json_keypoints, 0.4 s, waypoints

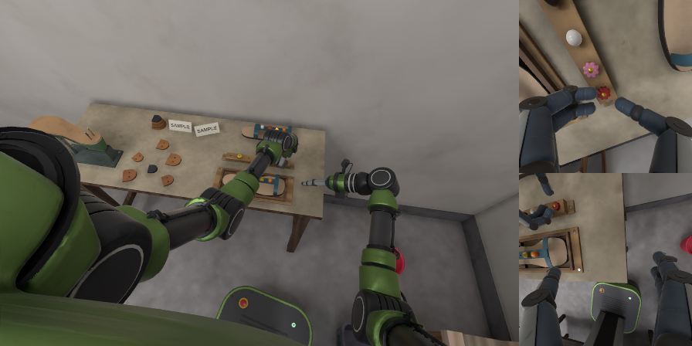R 572 -45 113, 23 31 -92, 20 -94 -26, 126, tips 0 -75 146, 12 74 147, -12 74 147. L 690 132 41, 8 -2 -100, 95 -31 8, 23, tips 0 21 129, 12 -19 130, -12 -20 131. Camera 98 24 922, 48 18 -86, 36 -93 0
{"right": {"points": [544.9, -81.9, 224.3, 557.1, 24.0, 132.8, 587.0, -113.7, 94.1], "thumb": [0.0, -74.8, 145.6], "index": [11.5, 73.6, 146.7], "middle": [-11.5, 73.6, 146.7]}, "left": {"points": [680.9, 134.3, 160.6, 710.2, 124.9, 42.6, 669.8, 138.2, 39.2], "thumb": [0.0, 20.6, 129.2], "index": [11.5, -18.9, 130.2], "middle": [-11.5, -19.5, 130.7]}}

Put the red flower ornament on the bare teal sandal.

{"right": {"points": [544.9, -81.8, 224.1, 557.1, 24.0, 132.6, 587.0, -113.7, 93.9]}, "left": {"points": [680.5, 134.9, 139.1, 710.3, 124.4, 21.3, 669.7, 137.8, 17.7], "thumb": [0.0, 21.4, 129.1], "index": [11.5, -18.9, 130.1], "middle": [-11.5, -19.8, 131.1]}}
